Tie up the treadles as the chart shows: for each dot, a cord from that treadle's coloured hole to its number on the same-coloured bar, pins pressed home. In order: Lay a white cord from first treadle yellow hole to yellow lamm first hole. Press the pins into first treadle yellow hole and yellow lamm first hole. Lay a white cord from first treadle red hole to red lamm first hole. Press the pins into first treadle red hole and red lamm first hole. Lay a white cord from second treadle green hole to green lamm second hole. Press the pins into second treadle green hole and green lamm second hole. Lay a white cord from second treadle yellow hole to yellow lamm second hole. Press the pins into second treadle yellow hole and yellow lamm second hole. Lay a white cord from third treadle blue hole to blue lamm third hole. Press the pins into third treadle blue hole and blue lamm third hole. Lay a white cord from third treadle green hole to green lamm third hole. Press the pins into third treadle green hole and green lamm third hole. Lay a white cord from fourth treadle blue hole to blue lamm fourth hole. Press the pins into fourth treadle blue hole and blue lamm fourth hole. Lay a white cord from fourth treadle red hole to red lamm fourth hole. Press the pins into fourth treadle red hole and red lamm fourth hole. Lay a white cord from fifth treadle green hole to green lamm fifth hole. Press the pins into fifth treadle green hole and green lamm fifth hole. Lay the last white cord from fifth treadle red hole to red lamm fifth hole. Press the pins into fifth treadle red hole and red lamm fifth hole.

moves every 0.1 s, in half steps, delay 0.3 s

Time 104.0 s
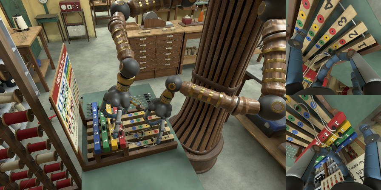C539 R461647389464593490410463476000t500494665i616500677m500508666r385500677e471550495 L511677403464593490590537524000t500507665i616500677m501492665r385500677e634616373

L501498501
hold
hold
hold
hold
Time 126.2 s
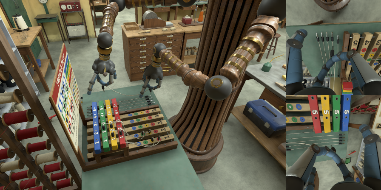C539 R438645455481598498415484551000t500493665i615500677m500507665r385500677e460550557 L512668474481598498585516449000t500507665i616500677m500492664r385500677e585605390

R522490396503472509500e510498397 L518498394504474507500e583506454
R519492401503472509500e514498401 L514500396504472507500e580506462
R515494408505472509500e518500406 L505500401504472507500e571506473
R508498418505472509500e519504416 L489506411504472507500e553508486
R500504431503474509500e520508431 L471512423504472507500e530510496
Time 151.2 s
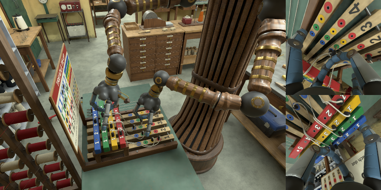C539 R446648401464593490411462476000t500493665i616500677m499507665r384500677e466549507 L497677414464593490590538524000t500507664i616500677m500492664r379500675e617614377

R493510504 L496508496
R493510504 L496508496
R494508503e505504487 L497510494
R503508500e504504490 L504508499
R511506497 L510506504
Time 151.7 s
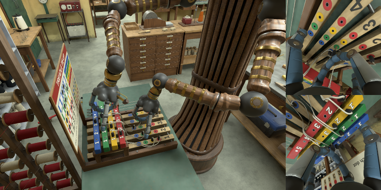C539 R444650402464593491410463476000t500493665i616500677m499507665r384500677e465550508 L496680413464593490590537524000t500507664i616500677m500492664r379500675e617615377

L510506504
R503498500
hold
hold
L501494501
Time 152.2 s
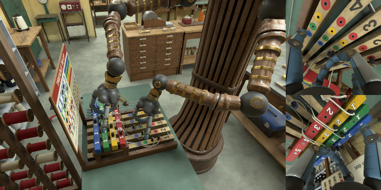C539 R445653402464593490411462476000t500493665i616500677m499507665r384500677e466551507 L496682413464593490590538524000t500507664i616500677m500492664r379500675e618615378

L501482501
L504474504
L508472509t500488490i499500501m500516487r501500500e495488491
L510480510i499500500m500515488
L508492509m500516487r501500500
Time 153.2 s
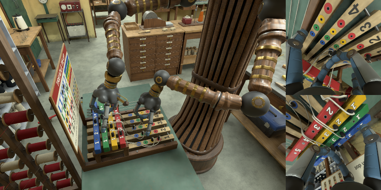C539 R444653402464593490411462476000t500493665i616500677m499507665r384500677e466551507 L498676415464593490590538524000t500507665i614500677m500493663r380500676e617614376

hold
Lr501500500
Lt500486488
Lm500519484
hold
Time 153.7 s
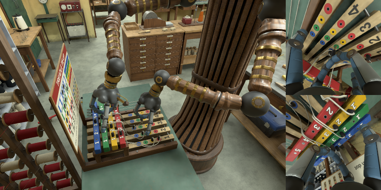C539 R444653402464593490411462476000t500493665i616500677m499507665r384500677e466551507 L498676415464593490590538524000t500507665i616500677m500493663r384500677e617614376

hold
Lm500519483
Lt500485487m500520483
hold
Lm500520482
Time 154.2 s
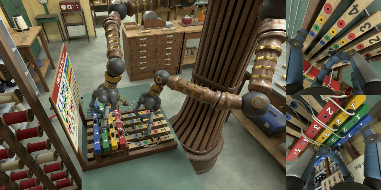C539 R444653402464593490411462476000t500493665i616500677m499507665r384500677e466551507 L498676415464593490590538524000t500507664i616500677m500493663r384500677e617614376

hold
hold
hold
hold
hold
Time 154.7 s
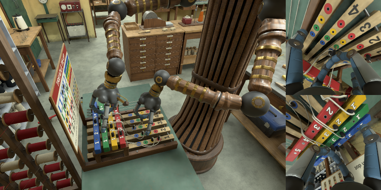C539 R444653402464593490411462476000t500493665i616500677m499507665r384500677e466551507 L498676415464593490590538524000t500507664i616500677m500493663r384500677e617614376

hold
hold
hold
hold
hold
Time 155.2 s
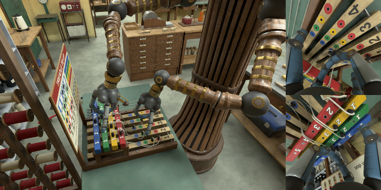C539 R444653402464593490411462476000t500493665i616500677m499507665r384500677e466551507 L498676415464593490590538524000t500507664i616500677m500493663r384500677e617614376

hold
hold
hold
hold
hold
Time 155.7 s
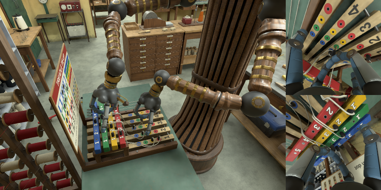C539 R444653402464593490411462476000t500493665i616500677m499507665r384500677e466551507 L498676415464593490590538524000t500507664i616500677m500493663r384500677e617614376

hold
hold
hold
hold
hold
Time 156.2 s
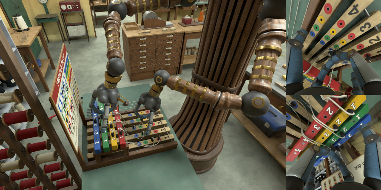C539 R444653402464593490411462476000t500493665i616500677m499507665r384500677e466551507 L498676415464593490590538524000t500507664i616500677m500493663r384500677e617614376

hold
hold
hold
hold
hold
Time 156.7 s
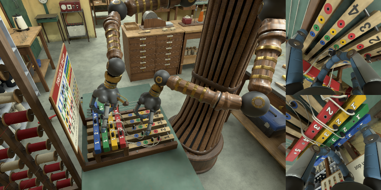C539 R444653402464593490411462476000t500493665i616500677m499507665r384500677e466551507 L498676415464593490590538524000t500507664i616500677m500493663r384500677e617614376

hold
L499504499
L496508496
L493510496
L492512494
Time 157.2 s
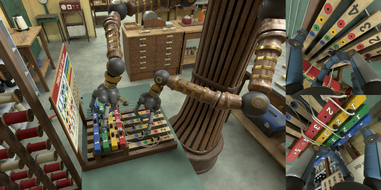C539 R444653402464593490411462476000t500493665i616500677m499507665r384500677e466551507 L498676415464593490590538524000t500507664i616500677m500493663r384500677e617614376

L493510496
L494508494
L496510493
L497510494
L506508500
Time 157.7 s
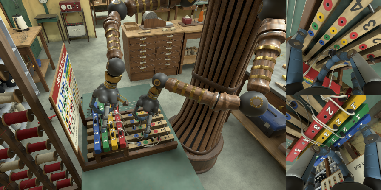C539 R444653402464593490411462476000t500493665i616500677m499507665r384500677e466551507 L495680413464593490590537524000t500507664i616500677m500493663r384500677e616614377

L511506503
L508502503
L504500502
hold
hold
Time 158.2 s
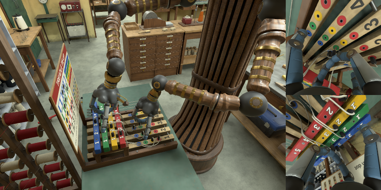C539 R444653402464593490411462476000t500493665i616500677m499507665r384500677e466551507 L495682412464593490590537524000t500507665i616500677m500493663r384500677e617615378

R504508502 L500498506
R504518502 L500498508
R503528503 L501504507
R503538503 L501512501
R501542501 L503514497
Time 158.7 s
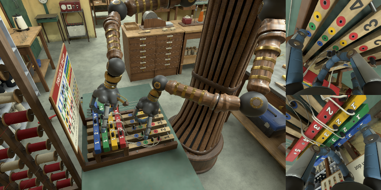C539 R445653402464593490411462476000t500493665i616500677m499507665r384500677e466552507 L496683413464593490590538524000t500507664i616500677m500493663r384500677e617615378

R500536500t500515488e507520485 L506512492e502498496
R499532499 L503516492
L500518494
L500524500
L500530503
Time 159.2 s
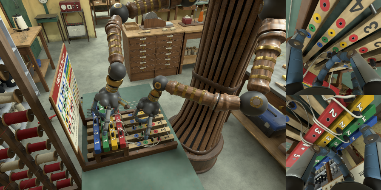C539 R445660402464593490411462476000t500494664i616500677m499508664r384500677e467556506 L496684413463593490589538524000t500507664i616500677m500493663r384500677e617616378

L499534501m500521483
L499534501m500521484
L496524501500500500500
hold
hold
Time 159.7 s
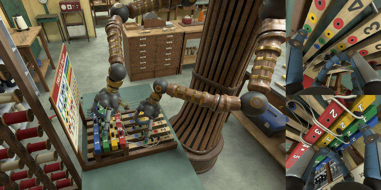C539 R445660402463592490411462476000t500494663i616500677m499508664r384500677e467556506 L497688412463593490589538524000t500506663i616500677m500492662r384500677e618617380

hold
R497512500t500513489i502500499m501479484r498500499 L497510503t500488490i502500499m500519486r498500499
R497508500t500505494i513500493m501489491r487500494 L497506503t500496494i513500493m500509492r487500493
R500496503t500494498i517500491m501503497r477500486 L497496506t500506498i517500491m500497498r477500487
R503482509t500490499i522500486m501509499r478500486 L501480510t500510500i522500487m500491501r473500482e492490494
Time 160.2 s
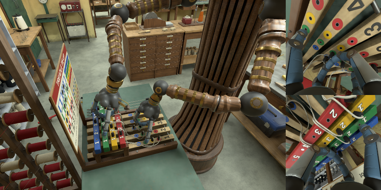C539 R445660402463593490411462476000t500494663i616500677m499508664r384500677e467556506 L497690412463592491589538524000t500506663i616500677m500492662r384500677e619618380

R507462521500504500500t500490500i519500487m501510500r481500486 L509460521499502499500t500510501i518500487m500490502r482500487e490484490
R510446537499508499500t500493501i514500489 L516446537499506499500i513500490r490500492e488484490
R510450557499514496500t500498501m500503501 L520450561497514497500t500502500i508500493m500497501
R504462574497522494500t500501500e483482555 L518460580496524493500t500499500
R495478588496530490500i504500496e483488569 L513476595495530491500m500501500
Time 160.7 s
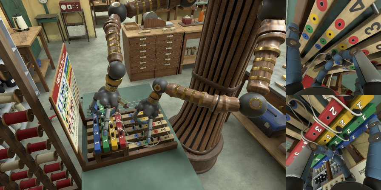C539 R445656404464593491410462477010t500485662i638500664m500514662r360500662e465553508 L496686414464593491590538523010t500516663i638500664m500486662r358500661e618616379

R488490597495536489500i505500496e485502577 L509488608495536489500i503500497
R486498604495540489500e488510586 L508496616493540487500
R486502607493542487500e492512588 L508498616493542487500
R486504607495544486500i501500499e496516589 L511502619493542487500
R486504604495544486500e501514588 L510500615495542489500
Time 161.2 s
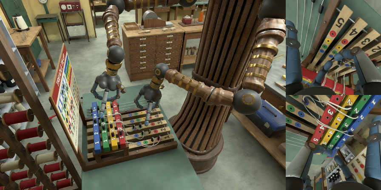C539 R445647425468595495405468500014t500483663i643500660m500517663r354500657e460548528 L501677437468595495595532500014t500517663i643500661m500483663r354500657e608612380

R486516599495542489500e505520581 L510506609495542489500
R481530590495542489500e511532578 L507510601493542487500
R478552582493542487500e514546561 L502520589495542489500
R473570573495542489500 L499528578495542489500
R470584564495540489500 L498534568495542489500
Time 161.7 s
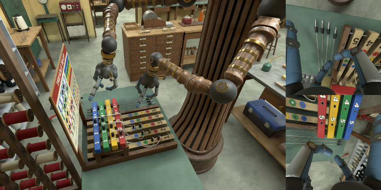C539 R440649454478598499411480540014t500483663i646500657m500517663r354500657e460551555 L503678470478598499589520460014t500517663i643500660m500483663r354500657e586607391

R469592557495540489500e522568532 L496536559495542489500
R465594550495542489500e521566516 L496538548495542489500
R459592536493544490500e520568498 L498538535495542489500
R453588512493542490500e518568475 L498536516495540489500
R449580487492540491500e511562448 L500534497493540490500
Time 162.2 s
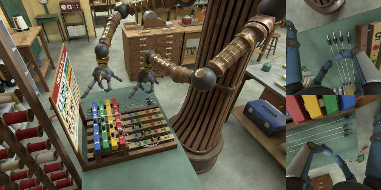C539 R433670474490600500433494574014t500483663i646500657m500517663r354500657e465566570 L503686491490599499567506426014t500517663i643500660m500483663r354500658e569602407

R451564466493534493500 L500528486496534493500
R456546456496526496500 L499522482497526494500
R468526461497516500500 L502514484497516494500
R482510473499508501500 L504506493497508497500
R493500487499504501500
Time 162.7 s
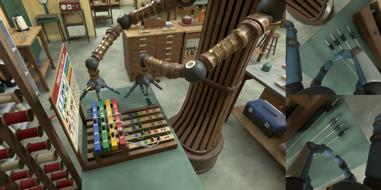C539 R419694475501600495466505594014t500483663i646500657m500517663r354500657e469583561 L502696495500600495534495406014t500517663i643500660m500483663r354500658e562599417

R502498496
L501498499
hold
hold
hold
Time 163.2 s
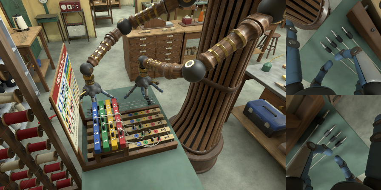C539 R414698469502600494475506597014t500483663i646500657m500517663r354500657e469587552 L502698493502600493526493404014t500517663i643500660m500483663r354500658e562598418

R503496497
L503498497
hold
R503496500
hold
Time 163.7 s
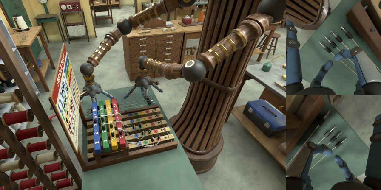C539 R414698468502600494474506596014t500483663i646500657m500517663r354500657e469587551 L502699492502600493526493404014t500517663i643500660m500483663r354500658e562598418

hold
R503508500 L504508502
R503520500 L504520502
R503532500499500501500e506516478 L504534502501502501500
R504538502 L503540503
R504536502 L504534502
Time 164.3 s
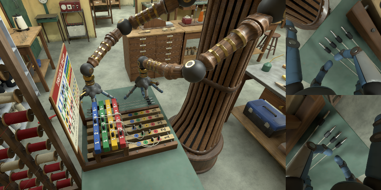C539 R414700468502600494474506596014t500483663i646500657m500517663r354500657e470587551 L502700492502600493526493404014t500517663i643500660m500483663r354500658e562599418

R504524502 L504524502500500500500e497504514
R503510500
L503502500
Lm500499501
hold
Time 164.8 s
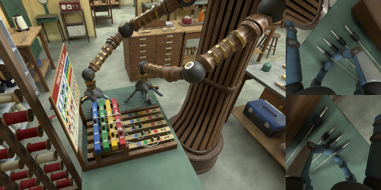C539 R414709469502600493474507596014t500483663i646500657m500517663r354500657e472592547 L502709493502600493525493404013t500517663i643500660m500484662r354500658e563602421

Rt500501500m500500501 Lt500499500i503500497
Rt500505500m500496501 Lt500495500m500503501
Lt500495500m500504501
Rt500505500m500496501 Lt500495500i503500497
Rt500505500m500495501 Lt500495500m500504501
Rt500505500m500495500 Lt500495500m500504501
Rt500505500m500495500 Lt500495500m500504501
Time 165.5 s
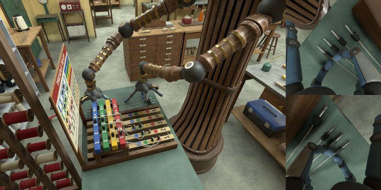C539 R414709469501600493474507596007t500487663i646500657m500513662r354500657e472592547 L502709493501600494525493404007t500513663i643500660m500487662r354500658e563602421

Rt500505499m500495501 Lt500495500m500504501
Rt500506500m500494502 Lt500498499m500501500
R503500500t500502498m500497498 L503502500t500494494i502500498m500509493r502500502
Rt500509492i496500503m500488490r503500503 Lt500489490i498500501m500517486r506500505
Rt500514487i493500506m500481483r507500506 Lt500486488i494500505m500521483r510500508
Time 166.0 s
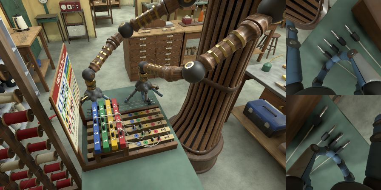C539 R414708469501600493474507596000t500492664i646500657m500509664r354500657e472592547 L502708493501600494526493404000t500508664i642500661m500491663r354500658e563602421

Rt500516486i492500506m500477481r509500508 Li493500505
R503496500t500516487i492500506m500478482r508500507 L504496499i495500504r508500506
R503490500i492500506r508500506 L504492499i495500503r508500506
R507478504501496501500i492500505r509500507 L503480503501498499500i494500504r508500506
R513464507501494501500i492500505r508500506 L503466511503494500500r508500506
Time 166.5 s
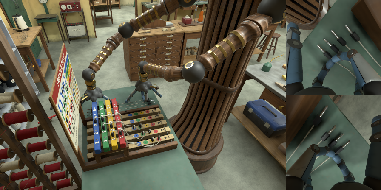C539 R414708469502600493474507596000t500493664i640500662m500508664r358500661e472592547 L502709493501600493526493404000t500507663i635500667m500492663r359500662e563602421

R524450513503488503500i492500505r504500503e488470531 L502452520504488502500i494500503r508500505
R535438522507482504500i492500505 L504446527506482503500r508500505
R542426527508476506500i492500505 L505442526507476504500i496500502r507500504
R545418527506472506500i491500504m500478481e487452553 L509444521507472507500i495500503r507500504
R540412525504470507500i493500504e489444555 L512444516504470510500i494500503
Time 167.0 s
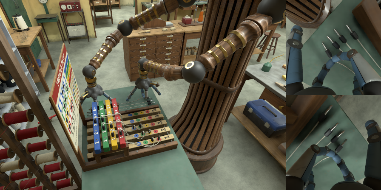C539 R417701470501600495469505595000t500493665i628500670m500508665r369500670e470588553 L502702495501600495530495405000t500507664i627500672m500492663r370500670e562600419

R536408524503470509500i494500503e492442552 L517446509501470510500i496500502r504500502
R533412521501472507500e495446547 L517450503500472508500i498500501
R528420518500476506500e496454537 L514456503498476507500i498500501r502500501
R520440512501482504500i499500500e498466524 L511466500498482507500r502500501
R511460509501488501500e498476513 L508478500498488504500
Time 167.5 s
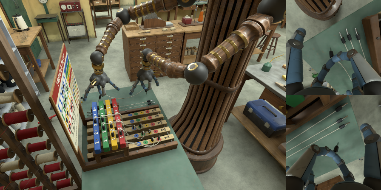C539 R427679478493600498445498584000t500493665i617500676m500508665r370500671e467573571 L504686500494600499554503416000t500507664i619500676m500492663r379500675e564600414

R506480503500494500500 L506490500
R503492500 Li499500500
Lr501500500
Li499500500
Li499500500r501500500
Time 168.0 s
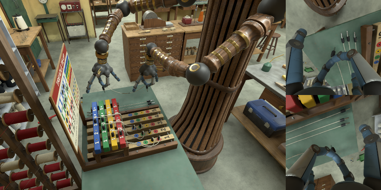C539 R431665481488599497434495575000t500493665i615500677m500508665r370500671e467563579 L506678501489599497566505425000t500507664i617500677m500492663r381500676e565600412

Lr502500501
hold
hold
R506494497500498500500 L503498497500498500500
R507490493501496501500 L504496493501496501500
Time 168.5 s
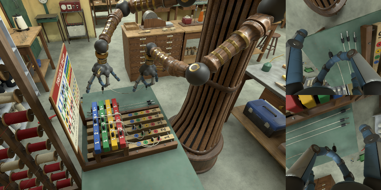C539 R431665481489599497434495575000t500493665i615500677m500508665r370500671e467563579 L506678501489599497566505425000t500507664i615500677m500492663r383500677e565600412

R509480483503494503500 L509490483503494503500
R512468472503488503500 L511482471501490504500e513498471
R518454455503482506500 L514476454503482506500e521498458
R523442443504478507500 L517470442506476506500e535504447
R526436431505474509500 L520468431506472506500e547508442
